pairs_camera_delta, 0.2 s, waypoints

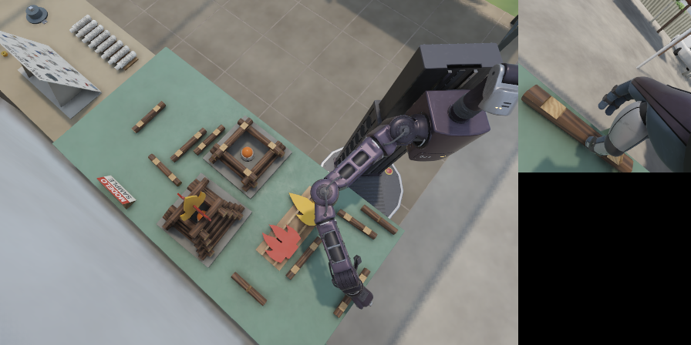R 346 422 1081, 0 31 95, 78 60 -19, 40, tips 12 13 104, 20 66 105, 5 66 105, -8 34 56, -17 32 50. Base. Camera 1225, 0 -31 -95

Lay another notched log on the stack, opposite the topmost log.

position x=+0 y=-1 z=+0 rotation rx=+0.0 ry=+0.4 rz=+0.5 grip=+1 thumb thumb_x=+0 thumb_y=-1 thumb_z=-1 index index_x=+0 index_y=+0 index_z=+0 middle middle_x=+0 middle_y=+1 middle_z=+0 ring ring_x=+0 ring_y=+0 ring_z=-1 little little_x=+0 little_y=+0 little_z=+0 | base forward=+0 left=+0 turn_left=+0.0
